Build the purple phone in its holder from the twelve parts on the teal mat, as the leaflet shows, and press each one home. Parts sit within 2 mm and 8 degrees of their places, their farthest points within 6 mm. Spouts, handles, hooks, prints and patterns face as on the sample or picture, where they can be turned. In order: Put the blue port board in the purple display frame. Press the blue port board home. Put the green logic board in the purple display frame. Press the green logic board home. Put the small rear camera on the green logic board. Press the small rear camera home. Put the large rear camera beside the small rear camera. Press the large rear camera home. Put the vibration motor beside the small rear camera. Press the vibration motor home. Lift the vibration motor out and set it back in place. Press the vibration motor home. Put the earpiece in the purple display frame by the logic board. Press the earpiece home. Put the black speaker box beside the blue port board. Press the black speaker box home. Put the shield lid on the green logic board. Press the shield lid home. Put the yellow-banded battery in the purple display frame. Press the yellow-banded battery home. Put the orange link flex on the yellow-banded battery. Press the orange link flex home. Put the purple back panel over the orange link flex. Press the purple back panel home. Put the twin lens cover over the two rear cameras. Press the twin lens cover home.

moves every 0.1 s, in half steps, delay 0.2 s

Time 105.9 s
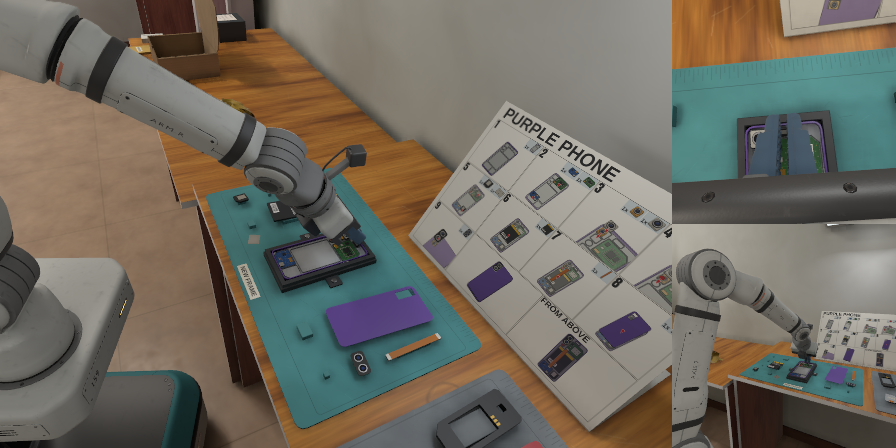C541 R517622382555579527543501410005e404533356

R502506500
R502502502
R502500502
R502500502
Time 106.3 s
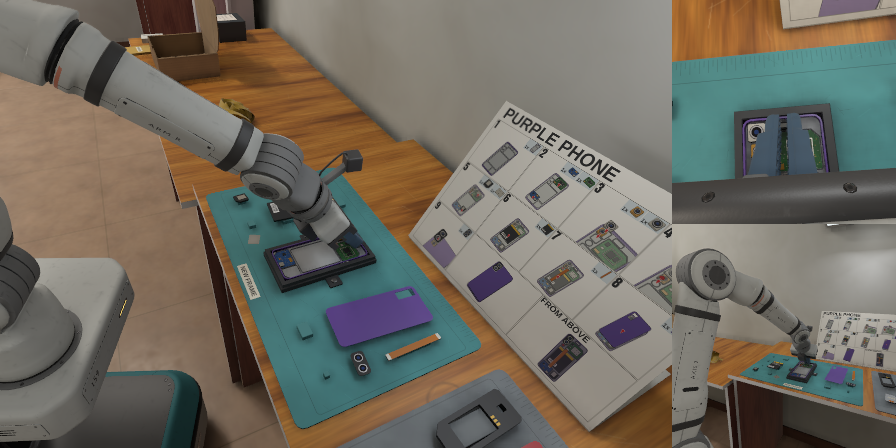C541 R517623382556579527543501410005e404533356

R504500501
R504500501
hold
R502502502
